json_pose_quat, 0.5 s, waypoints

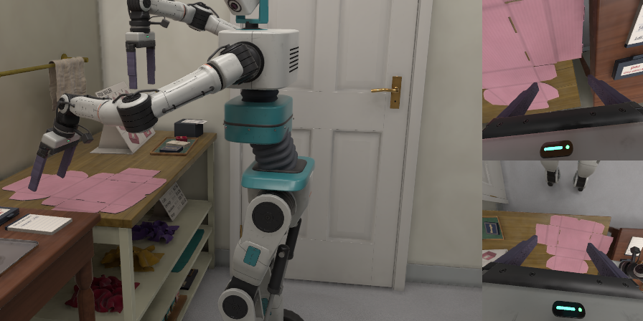R 440 18 362, 0 0 -100, 0 100 0, 128. L 625 316 96, 41 -1 -91, 2 100 0, 128. Base. Camera -331 1634 577, 25 -93 -26, -97 -26 1
{"right": {"position": [0.440, 0.018, 0.362], "rotation": [0.000, 0.000, 1.000, 0.000], "gripper": 0.128}, "left": {"position": [0.625, 0.316, 0.096], "rotation": [0.212, 0.010, 0.977, -0.004], "gripper": 0.128}, "base": [0.000, 0.000, 0.000]}

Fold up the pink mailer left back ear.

{"right": {"position": [0.564, 0.029, 0.223], "rotation": [0.119, 0.018, 0.989, 0.086]}, "left": {"position": [0.628, 0.312, 0.098], "rotation": [0.217, 0.014, 0.976, -0.004]}}
